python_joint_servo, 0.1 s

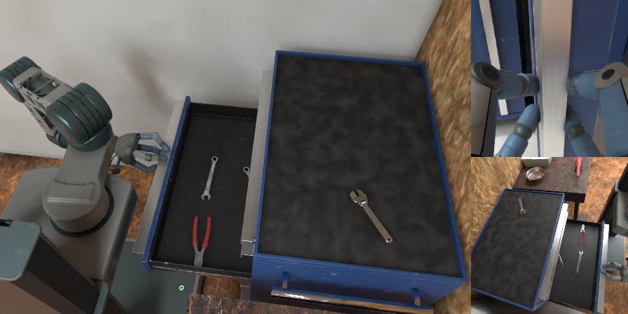R joints -3 -56 92 110 43 43 5, 369 -104 732, 0 -97 -24, 71 17 -68, 31, tips 0 -24 154, 25 0 155, 0 25 155, -24 0 155. Torso joints 589. Camera -330 -441 1819, 55 8 -83, 13 -99 -1
arm.servo_j([-0.056, -0.977, 1.611, 1.918, 0.749, 0.752, 0.083])
arm.gripper.move(0.031)
arm.move_thumb(0.000, -0.024, 0.154)
arm.move_index(0.025, 0.000, 0.155)
arm.move_middle(0.000, 0.025, 0.155)
arm.move_ring(-0.024, 0.000, 0.155)
torso.move(0.589)

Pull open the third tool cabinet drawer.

arm.servo_j([-0.080, -0.976, 1.567, 1.927, 0.723, 0.773, 0.089])
arm.gripper.move(0.016)
arm.move_thumb(0.000, -0.015, 0.151)
arm.move_index(0.004, -0.001, 0.144)
arm.move_middle(-0.001, 0.004, 0.144)
arm.move_ring(-0.004, -0.001, 0.144)
